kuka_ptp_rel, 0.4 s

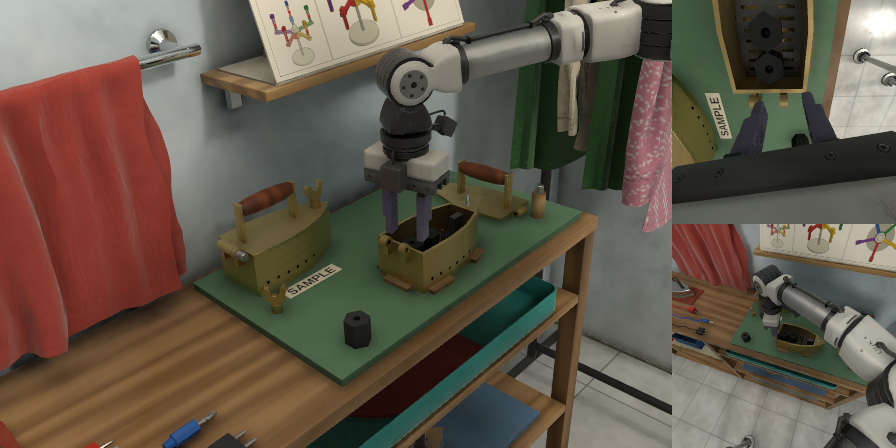R joints 4 94 -95 101 92 -84 -41, 593 373 121, 1 1 -100, -66 -75 -1, 40. Torso joints 619. Base. Camera -264 554 603, 88 -8 -47, -13 -99 -7

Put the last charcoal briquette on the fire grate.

PTP_REL {A1 -12.15, A2 -2.01, A3 -2.09, A4 -2.20, A5 -1.96, A6 1.53, A7 -4.26}
GRIP(54.1)
SET_torso({t1 -1.6})
